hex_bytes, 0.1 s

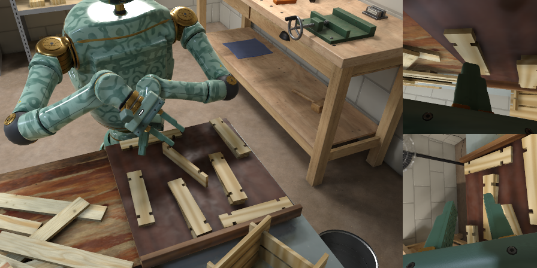R -69 607 778, 79 58 -19, -60 69 -41, 36. L -186 769 900, -10 70 -70, 99 0 -14, 0. Base. Camera 856, 0 61 79, 100 0 0

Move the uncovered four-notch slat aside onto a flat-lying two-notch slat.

7FC7EC7EF800800800AD57B17E282175E800761A96800800800
